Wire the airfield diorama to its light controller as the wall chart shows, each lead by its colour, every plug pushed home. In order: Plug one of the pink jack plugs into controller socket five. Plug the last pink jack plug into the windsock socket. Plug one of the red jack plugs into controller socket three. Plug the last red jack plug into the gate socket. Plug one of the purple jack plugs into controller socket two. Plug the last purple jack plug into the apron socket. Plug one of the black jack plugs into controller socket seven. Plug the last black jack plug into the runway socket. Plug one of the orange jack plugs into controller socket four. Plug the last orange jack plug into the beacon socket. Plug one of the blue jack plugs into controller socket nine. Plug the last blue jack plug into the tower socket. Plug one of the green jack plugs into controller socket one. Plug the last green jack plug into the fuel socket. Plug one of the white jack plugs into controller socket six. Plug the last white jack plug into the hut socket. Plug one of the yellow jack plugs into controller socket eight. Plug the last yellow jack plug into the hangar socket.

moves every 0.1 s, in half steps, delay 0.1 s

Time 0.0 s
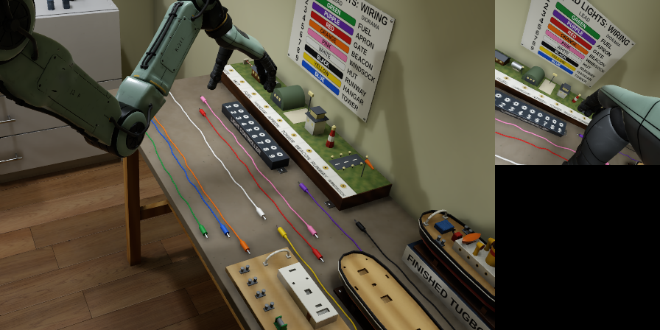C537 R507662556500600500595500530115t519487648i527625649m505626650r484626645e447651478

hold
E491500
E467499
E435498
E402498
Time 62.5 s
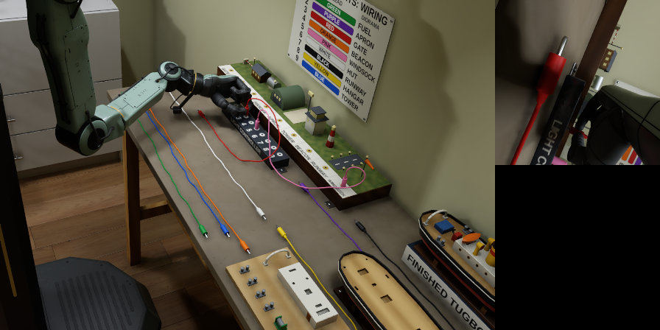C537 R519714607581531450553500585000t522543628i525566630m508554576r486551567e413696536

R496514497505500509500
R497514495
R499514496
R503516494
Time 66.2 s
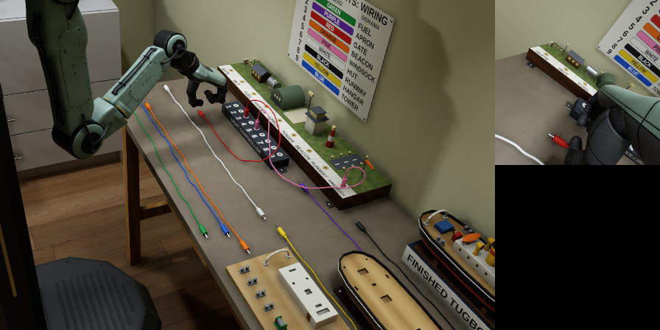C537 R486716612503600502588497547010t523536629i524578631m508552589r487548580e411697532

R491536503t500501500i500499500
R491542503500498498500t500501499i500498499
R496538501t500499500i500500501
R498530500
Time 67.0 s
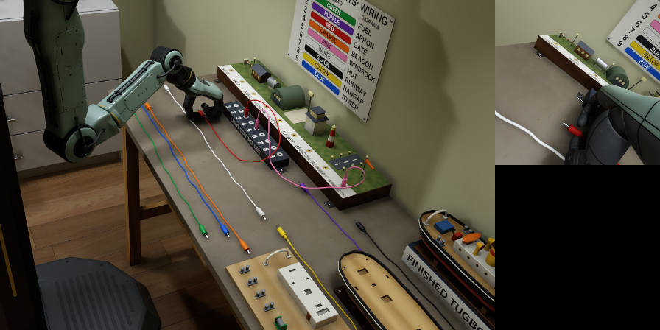C537 R485727613504600502588496548009t522536628i524576630m508552589r487548580e408697528

Rt500500501
hold
Rt500501501i500499501
Rt500504501i500496501
hold
Ri501495500
Rt500502500i501495500
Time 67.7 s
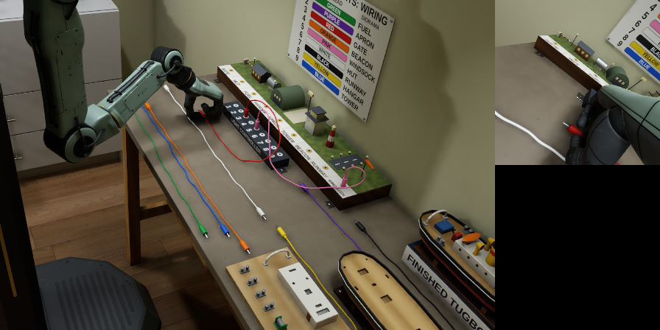C537 R485727613504600502588496548004t523540629i524573631m508552589r487548580e408697528

Ri501495500
Rt500502500i500495500
R500504500t500503500i500495500
Rt500502499i500498499
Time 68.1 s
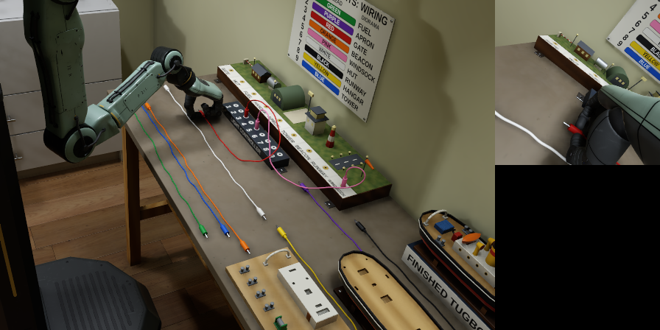C537 R485727613504600502588496548000t522541629i525568631m508552589r487548580e408697528

Rt501509495i502492495m500500497r500501497
Rt502515491i503486491m500500496r500500496
Rt502516491i503485491
Rt502516492i503484491m500500496r500500497
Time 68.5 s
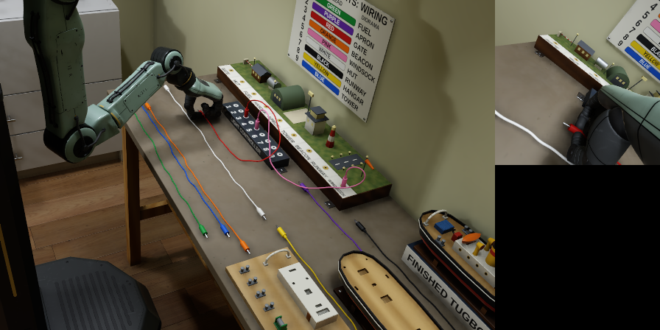C537 R485728613504600502588496548000t522543627i525567629m508552586r487549576e408697528

R500496500t502516493m500500496r500500497
R500490500r500500497
R500482500m500500496r500501497
R502470500500498500500r500501497
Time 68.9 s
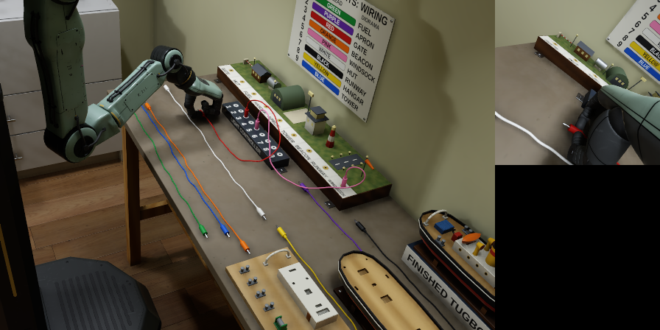C537 R485726613504600502588496548000t522544627i525567630m508552582r487549572e408697528

R501450504498496500500m500500496r500501497
R503432509496494497500
R507416519491488494500m500501497r500501497
R509406530484482489500
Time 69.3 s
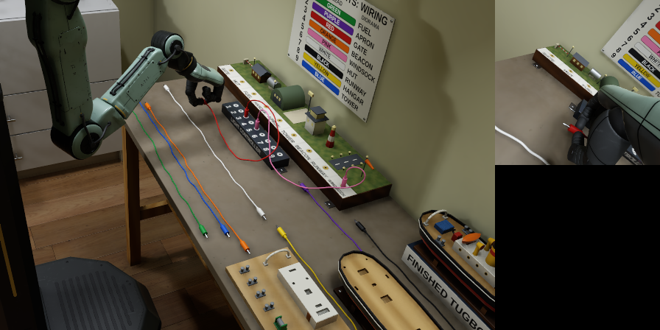C537 R485711614506600499585495553000t522544627i525567630m508553577r486550569e413696535

R515404545478474484500
R519412558475466480500m500501499r500501499
R523428571474460473500
R526446577475456469500
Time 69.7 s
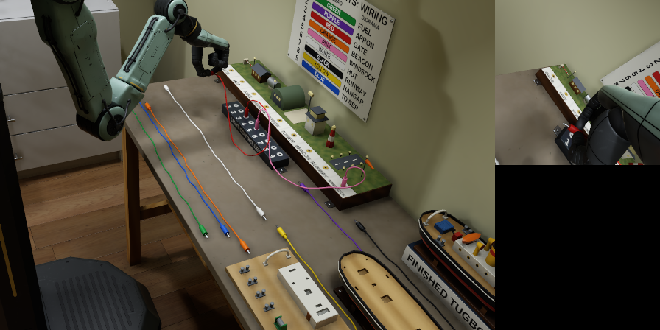C537 R490693624521597486571494570000t522544627i525567630m508554576r486551567e422694549

R527464582477456466500
R526478585480456462500
R528488588485454459500
R528496586489454458500
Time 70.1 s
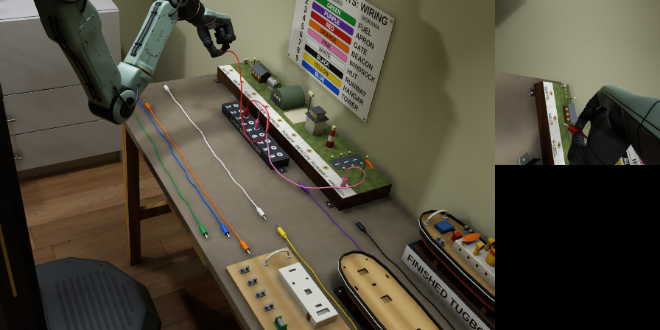C537 R497685643552584482542494591000t522544627i525567630m508554576r486551567e426689562

R528502586493454458500
R528508586497454457500
R527520584503456458500
R526534577504458462500
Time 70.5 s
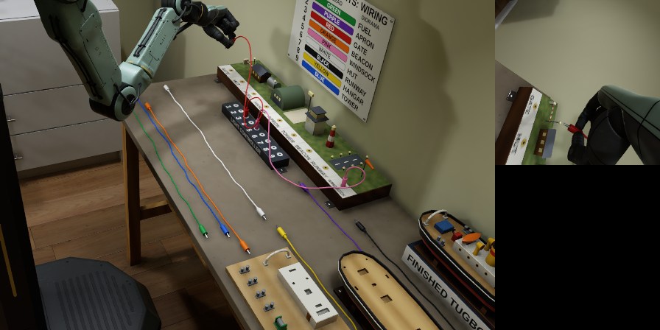C537 R505686665581558503502492600000t522544627i525567630m508554576r486551567e426689564

R521554556505468470500
R513572533507480483500
R504574515505488493500
R501564504
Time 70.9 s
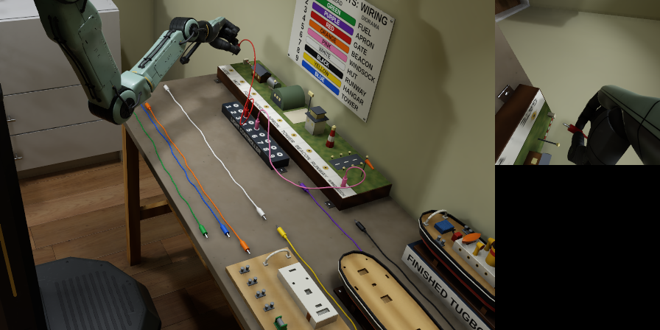C537 R509697675587546517485491599000t522544627i525567630m508554576r486551567e426689562

R500548498502498498500
R500532498
R500516498
hold
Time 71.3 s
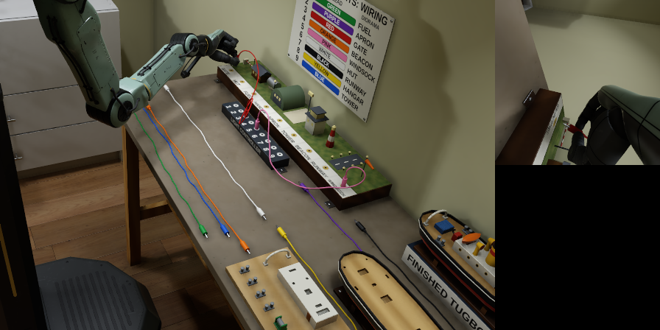C537 R509706675588544519484491598000t522544627i525567630m508554576r486551567e425690560

hold
hold
R500504500
R500508500498500500500
R500510502496500497500
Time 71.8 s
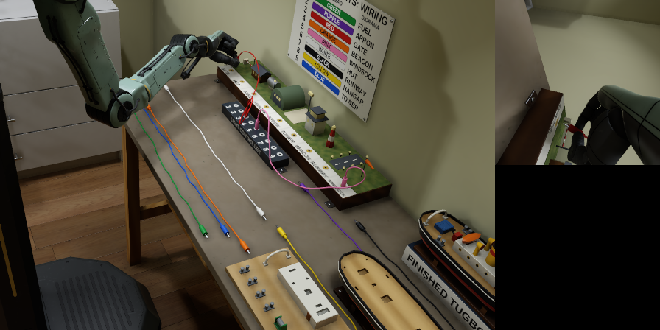C537 R509706675587545519484491598000t522544627i525567630m508554576r486551567e425690560

R500510502496500497500
R500510500i504484489
R500508500
R500508500t504515493
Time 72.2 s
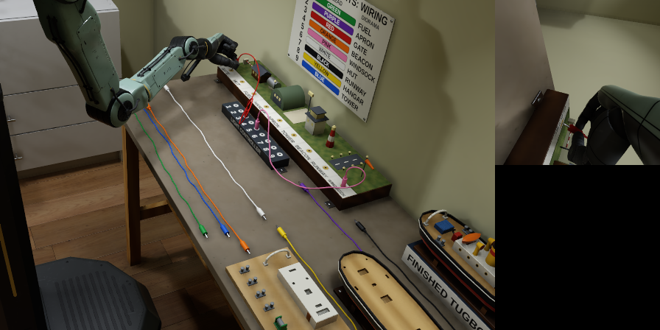C537 R509709675588544518484493598000t522544627i525567630m508554576r486551567e425690560

R500508500
R498506498
R497506495
R497506495
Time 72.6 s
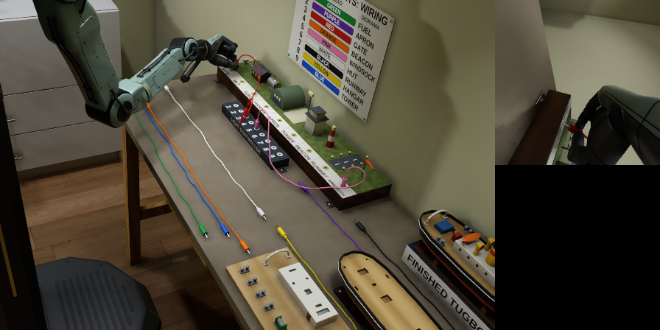C537 R509709675588544518483493598000t522544627i525567630m508554576r486551567e425690560

R495508495
R492510497500500502500
R490510498
R488510500
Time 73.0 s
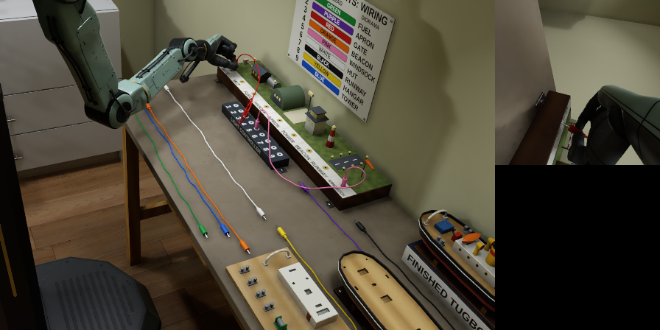C537 R508709675588544518484492598000t522544627i525567630m508554576r486551567e425691559

R486510500498500502500
R484510497
R485510495498500502500
hold
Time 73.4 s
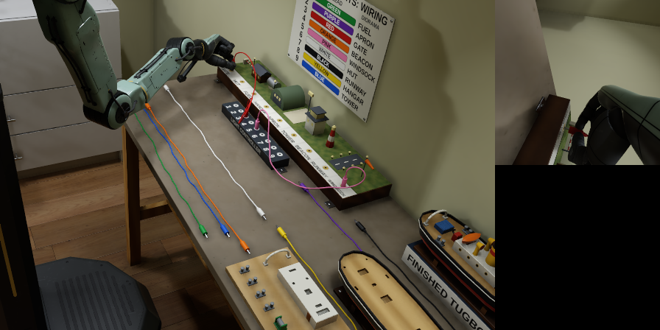C537 R505710674588545518484493598000t521543628i525567630m508554576r486551567e424691558

R496506499500500502500
hold
hold
R496506501
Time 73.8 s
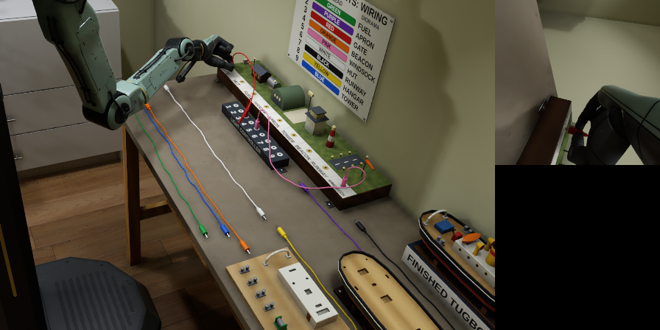C537 R505710674587545518484493598000t522543628i525567630m508554576r486551567e424691558

R496510501500500502500
R496514499499500504500
R494516499
R496516497499500504500
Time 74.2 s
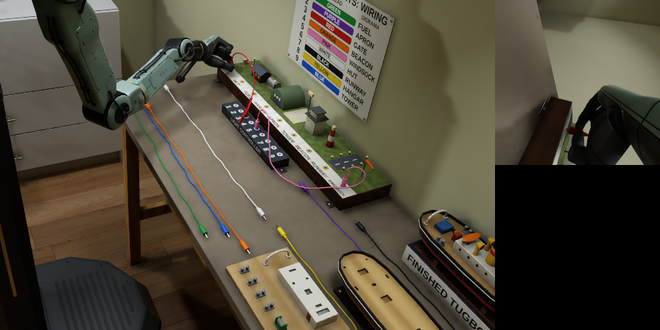C537 R505711674587546518484492598000t521543628i525567630m508554576r486551567e424691558

R500518498
R502518498498500502500
R504518499
R504520501
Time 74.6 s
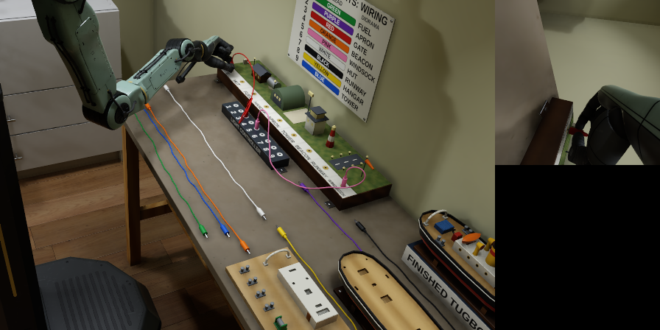C537 R505711674587547518484492598000t521543628i525567630m508554576r486551567e424691558

R500520502
R496518501
R494516499
R496518499
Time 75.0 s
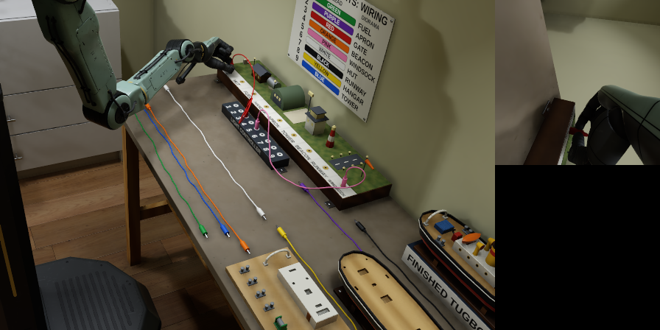C537 R505712674587547518484492598000t521543628i525567630m508554576r486551567e424691558

R496518499
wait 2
R496512499t503508497i502491495
R496508499t501500500i500499500
R492502499t500499500i500501500
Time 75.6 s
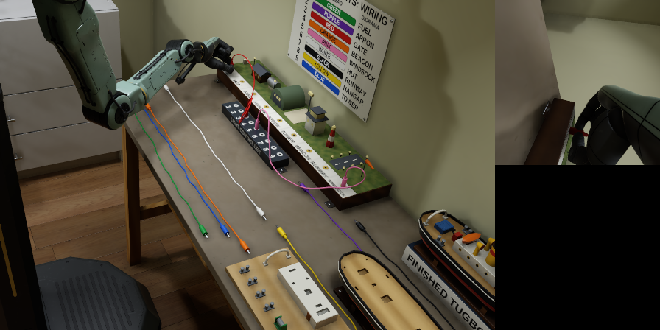C537 R505712674586547518484492598000t521543628i525567630m508554576r486551567e424691558

R488496498
R481480495500500502500t500499499i500501499
R475468490499502504500t500499500i500502500
R475452480498504514500t500495500i499507500m500499505r500499504
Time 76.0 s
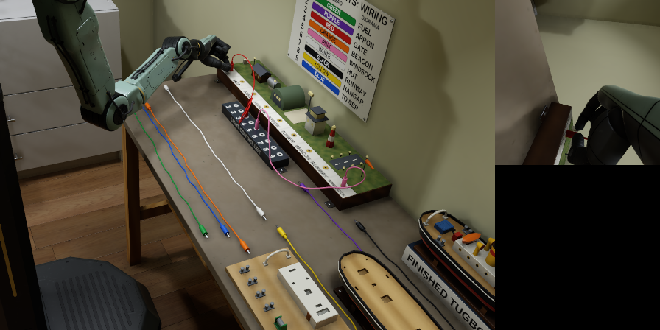C537 R501710673586548518484493598000t521542628i525568630m508554576r486551567e423692557

R484440465496510524500t501493501i499508500m500499507r500499506
R508444439497520530500t501495500i499507500m500500507r500499506
R533458412497528530500m500500507r500499507
R549476399498532526500t501500500m500499506r500499506
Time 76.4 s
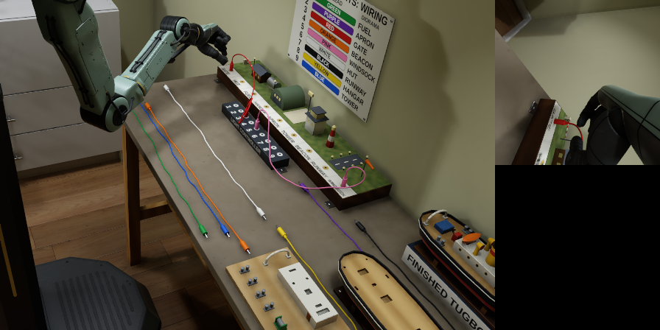C537 R501698659576565506499493600010t522536628i523577630m508553584r487550574e423692556

R554486395500534524500m500500503r500499505
R556492394501534520500m500500502r500499503
R557494392501532518500m500500502
R555498391501532518500
